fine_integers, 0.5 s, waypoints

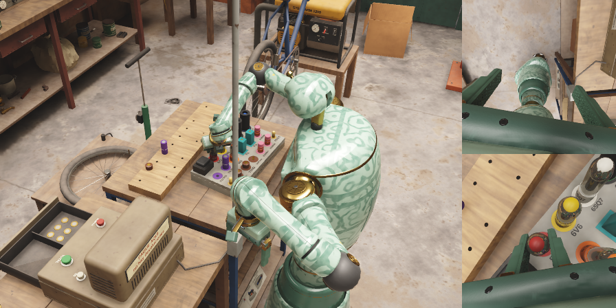R 492 -195 98, 33 -43 -84, -79 -61 0, 28. L 153 451 334, 0 -1 -100, 90 -43 0, 110. Base. Camera -83 1302 1390, 24 -73 -64, -95 -31 0
49157,-19465,9828,25065,-12293,7386,2767,15288,45150,33424,26552,16680,-30,11000,0,0,0

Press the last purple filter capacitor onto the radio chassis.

49134,-19384,10260,25076,-12291,7407,4267,15234,45164,33398,26550,16675,-27,11000,-9,0,0
